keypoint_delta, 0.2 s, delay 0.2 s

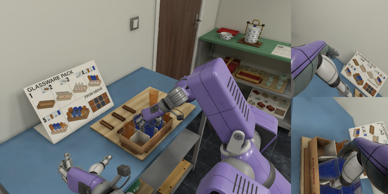R 38 703 793, -7 94 34, -98 1 -21, 64, tips 15 6 125, 24 85 126, 6 85 126, -10 42 58. L -149 498 416, -7 33 94, 100 5 6, 96, tips 15 12 123, 21 -106 124, 4 -106 125, -13 -107 122. Base. Camera 815, 2 56 83, 100 -3 0

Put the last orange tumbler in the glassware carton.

R500481502505500500495500498t500498500i500504500m500504500r500499508 B500500500
